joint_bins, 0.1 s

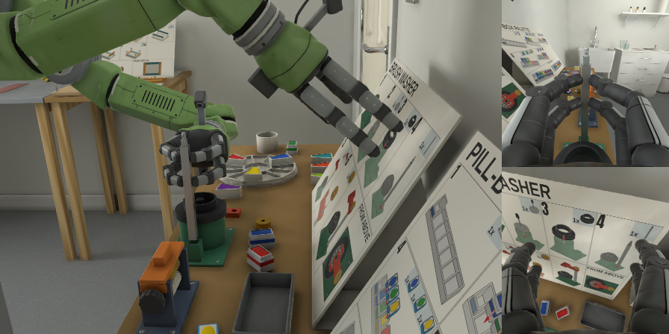R joints -5 -17 74 52 31 -76 99, 661 -109 1036, 68 21 -71, 29 -96 0, 126, tips 18 -74 147, 18 74 147, -18 74 147, -18 -74 147. L joints 1 -18 50 37 126 -109 14, 426 -50 950, 2 -100 1, -100 -2 0, 5, tips 18 10 145, 18 -10 145, -18 -10 145, -18 11 145. Torso joints 789. Base. Camera 611 -721 1197, -13 93 -34, 99 12 -5

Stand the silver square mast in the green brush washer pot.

128 128 128 128 128 128 128 255 128 128 128 128 128 128 128 128 128 128 128 128 128 129 126 127 128 128 126 0 128 128 128 128 128 128 128 128 128 128 128 128 128 128 128 128
